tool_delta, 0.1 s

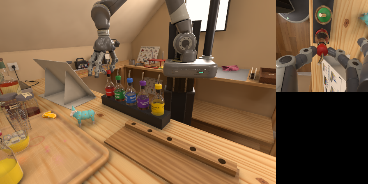R -174 162 748, 0 100 0, -64 0 -77, 22, tips 0 -24 175, 30 94 176, 0 22 177, -30 94 176. Base. Camera 373, -1 37 93, 100 3 0

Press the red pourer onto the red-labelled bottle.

R499501515500500500485t500519493i500500500m500471487r500500500 B500500500
